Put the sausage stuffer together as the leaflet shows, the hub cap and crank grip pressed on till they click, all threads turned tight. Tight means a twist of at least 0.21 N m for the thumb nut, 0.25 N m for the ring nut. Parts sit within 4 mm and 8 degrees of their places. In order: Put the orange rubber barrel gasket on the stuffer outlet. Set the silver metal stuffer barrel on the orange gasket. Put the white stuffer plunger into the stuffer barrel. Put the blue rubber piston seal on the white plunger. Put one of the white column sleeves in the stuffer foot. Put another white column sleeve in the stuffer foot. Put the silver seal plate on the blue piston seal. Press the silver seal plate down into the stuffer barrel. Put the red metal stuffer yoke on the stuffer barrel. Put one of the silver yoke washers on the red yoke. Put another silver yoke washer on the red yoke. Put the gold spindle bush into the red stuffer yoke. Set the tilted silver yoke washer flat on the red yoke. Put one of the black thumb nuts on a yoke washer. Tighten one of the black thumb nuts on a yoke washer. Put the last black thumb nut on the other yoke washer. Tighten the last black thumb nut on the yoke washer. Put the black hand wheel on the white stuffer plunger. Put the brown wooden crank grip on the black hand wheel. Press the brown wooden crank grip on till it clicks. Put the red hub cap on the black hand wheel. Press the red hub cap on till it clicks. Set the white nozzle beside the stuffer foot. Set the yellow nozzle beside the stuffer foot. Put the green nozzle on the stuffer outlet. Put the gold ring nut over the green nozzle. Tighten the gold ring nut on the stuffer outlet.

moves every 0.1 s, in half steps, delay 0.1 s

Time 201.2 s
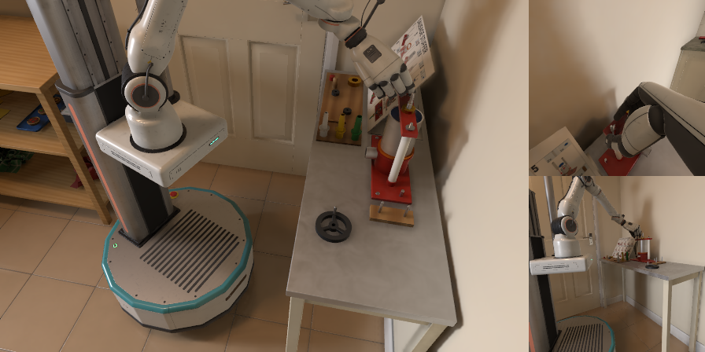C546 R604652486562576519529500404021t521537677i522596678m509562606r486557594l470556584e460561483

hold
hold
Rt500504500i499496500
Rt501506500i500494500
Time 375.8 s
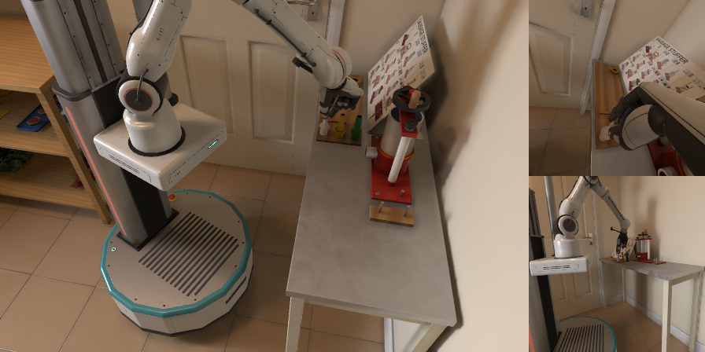C546 R555686507487599511565500576005t521554675i534583678m509577675r486558585l470557577e463562469

R498458499t502504499i499495498m500501500r500501496l500501497
R497474500t502503500i499495499m500502501r499501496l500501497
Rt502502499i499496499r499502498
Rt502501500i499497499m500502501
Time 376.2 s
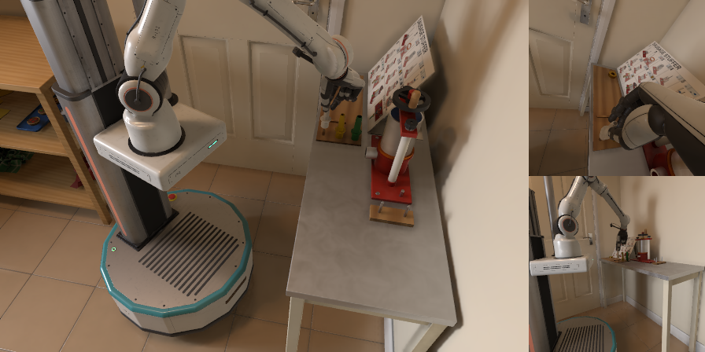C546 R555680507487599511565500576006t521553676i534582678m509579676r486559581l469559574e460560469

Rt502501500m500502501r500501502l501500502
R500492497t501500500i499498499r500500504l501499503
R502462491r500499504l501498504
R505428481i500499500m500501501r500499504l501498504
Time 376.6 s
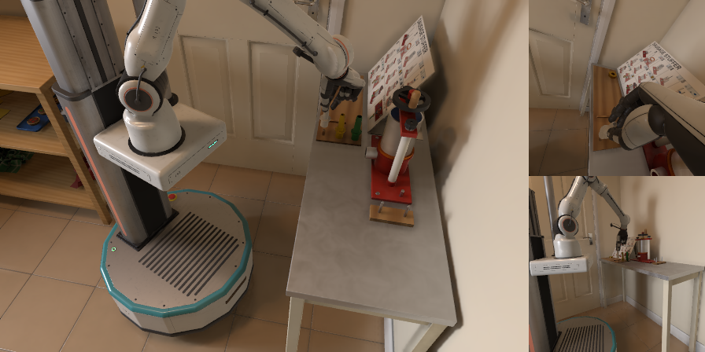C546 R555678506487599511565500576009t522551676i533582678m509580677r486559585l470557577e459559469

R510408465t500503499r500499503
R517404450500502500500t500505499i500498500m500499500r500500501l501500500
R520408439500504500500t500504499i499497499m500499499r500500498
R523410432502506501500t501502499l500501498
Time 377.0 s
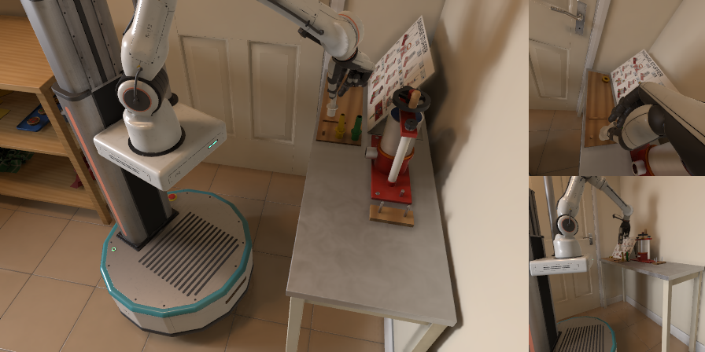C546 R559658496488599512566499575008t521553676i534583678m509580677r486558587l470557578e453557467

R527416427502508501500t501501500r500500499l500501499
R528422425499510502500r500500501l500500501
R529426421499512502500t501505499i500497499m500499500r500500501l501500501
R532428418500512500500r500501499l501500499
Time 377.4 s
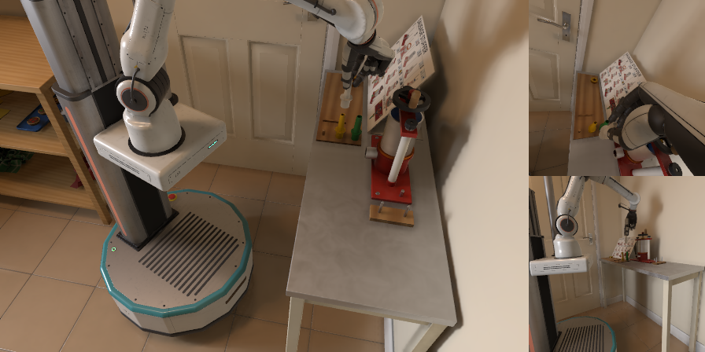C546 R565641480489598513571499570008t522552676i533582678m509580677r486558586l470557578e453557463

R536430416500514500500t501503499
R537436417500514500500t501502500m500501501l500500499
R541442415498516499500t501501500i499498500r499499501l500500501
R547446412498518499500r499499502l500500502
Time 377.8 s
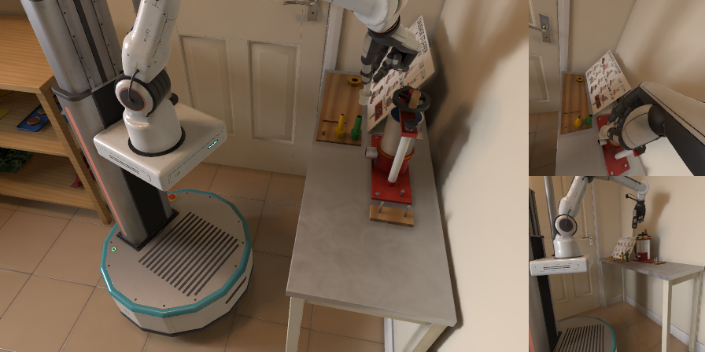C546 R574627462491598515579498562008t522552677i534582678m509580678r486559585l469557577e458560457

R551454413498522499500t500501500r500499503l501499503
R557464412498524499500r500500503
R561474416500526497500m500501500l501499502
R567486418500526497500i500499500r500500502
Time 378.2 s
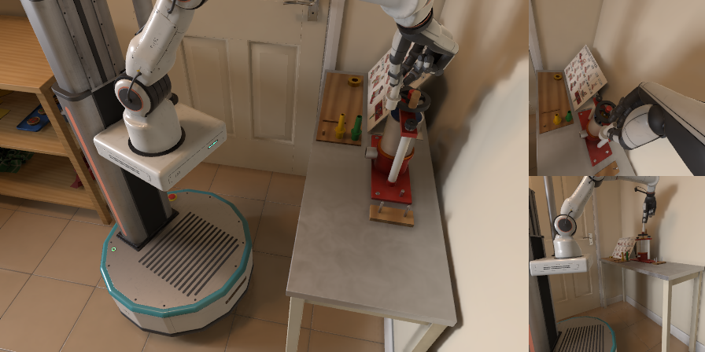C546 R587619443493598516588498547009t522551677i533582678m509580678r486558589l470556580e469567450

R569500429500524497500l500500501
R564516448500520497500l500500501
R546544470500514497500t500501499i500499499r500499501
R527570488l501500501
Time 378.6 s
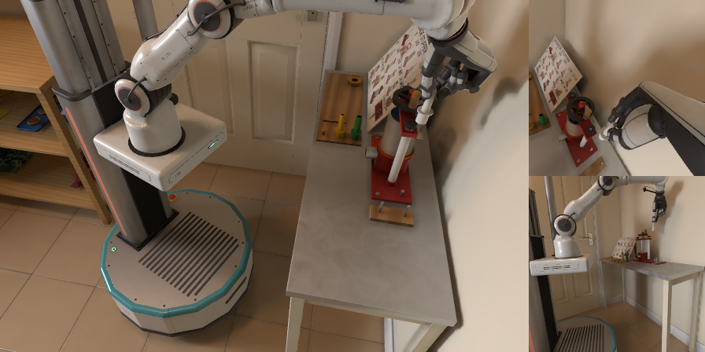C546 R601623432496598518594498534009t521551677i534582679m509581678r486558590l469556582e480579444

R514590498r500500501
R506600502
R501598506
R499590504t501502500i500498500r500500499l500500499
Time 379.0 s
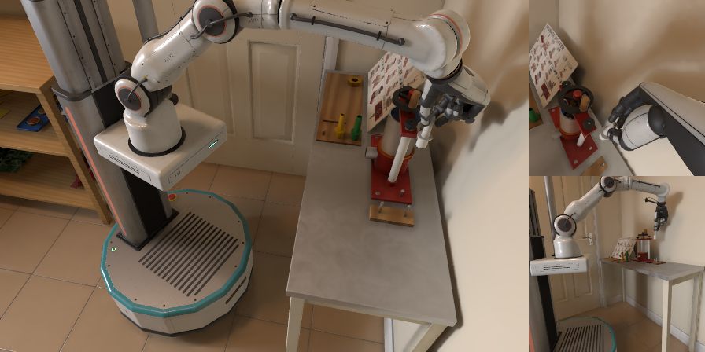C546 R603643431496598517594498533010t521551676i534582678m509581678r486558591l470556582e480579444

R498584503t501503500m500499500r500500498
R498582503l500501498
R498590503
R497596500
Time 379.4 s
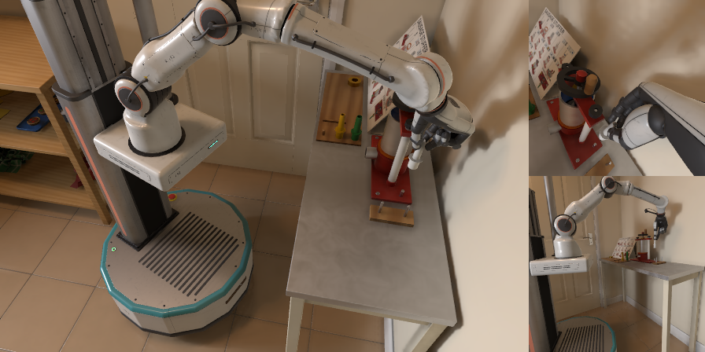C546 R603660432497598517594497533008t522552677i534582679m509580678r486558589l469556581e481580444

R497598500t501501500l501500500
R497586500r500500501l501499501
R497550500
R497514500t500501499
